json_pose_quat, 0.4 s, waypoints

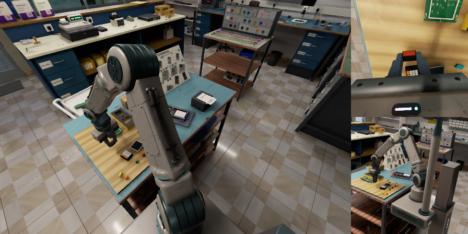R 531 14 75, 0 0 -100, 22 -98 0, 28. Base. Camera -18 94 704, 51 -49 -70, -69 -72 0
{"arm": {"position": [0.531, 0.014, 0.075], "rotation": [0.002, 0.994, 0.111, 0.001], "gripper": 0.028}, "base": [0.000, 0.000, 0.000]}

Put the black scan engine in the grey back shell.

{"arm": {"position": [0.549, -0.130, 0.087], "rotation": [0.002, 0.990, 0.140, -0.001], "gripper": 0.024}}
